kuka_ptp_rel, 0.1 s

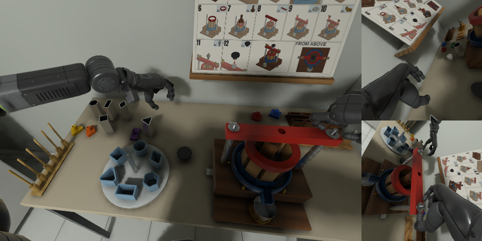R joints 56 52 -23 117 83 -90 -29, 452 -229 252, 29 -10 -95, 31 95 -1, 21, tips 16 22 107, 17 70 108, 7 45 63, -11 43 56, -22 42 51. L joints 96 69 -97 112 77 -34 15, 520 231 181, 21 -15 -97, -79 55 -26, 44, tips 15 -17 125, 23 -77 126, 6 -76 125, -10 -41 66, -21 -39 60. Torso joints 251. Base. Head 18 43. Camera 109 25 578, 64 22 -74, 30 -95 -2

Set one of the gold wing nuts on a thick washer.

R: PTP_REL {A1 1.30, A2 -0.26, A3 -0.01, A4 -0.41, A5 0.54, A6 -0.90, A7 0.35}
R: SET_middle({middle_x 0.0, middle_y -1.0, middle_z 4.1})
R: SET_ring({ring_x 0.2, ring_y -1.3, ring_z 2.1})
R: SET_little({little_x -0.6, little_y -0.6, little_z 1.1})
L: GRIP(44.2)
